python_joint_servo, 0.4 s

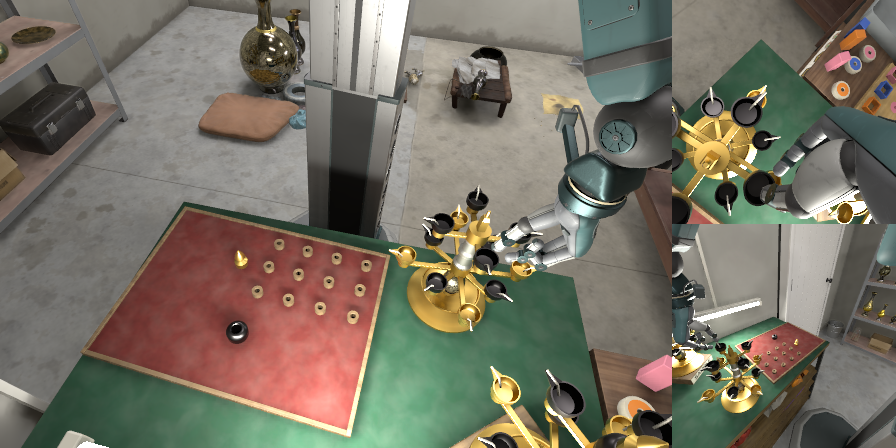R joints -47 75 66 40 -48, 453 395 260, 5 -60 -80, -7 79 -60, 5, tips 15 32 125, 16 61 126, 6 44 74. Torso joints 970. Base. Camera 844 251 700, -61 -19 -77, -33 94 3
arm.servo_j([-0.815, 1.307, 1.149, 0.690, -0.842])
arm.gripper.move(0.005)
arm.move_thumb(0.015, 0.032, 0.125)
arm.move_index(0.016, 0.061, 0.126)
arm.move_middle(0.006, 0.044, 0.074)
torso.move(0.970)
base.move(0.000, 0.000, 0.000)

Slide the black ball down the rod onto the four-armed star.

arm.servo_j([-0.821, 1.292, 1.156, 0.698, -0.756])
arm.move_index(0.015, 0.062, 0.126)
